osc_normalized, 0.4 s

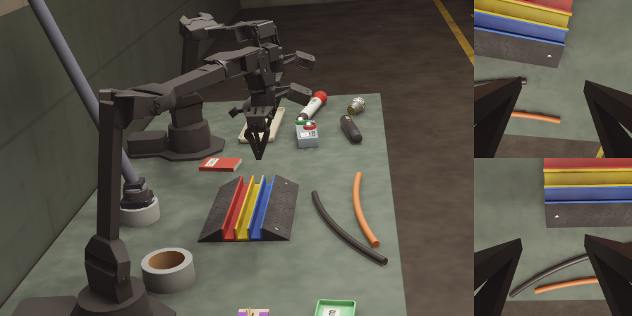R 327 -136 212, -2 1 -100, 2 100 1, 50. L 342 112 219, 1 7 -100, -6 100 7, 50. Camera 448 -1539 746, -12 93 -36, 99 8 -10

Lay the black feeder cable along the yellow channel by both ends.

[0.372, -0.210, -0.092, 0.082, 0.090, -0.384, -0.53, 0.201, -0.087, -0.129, -0.126, -0.030, 0.684, -0.52]
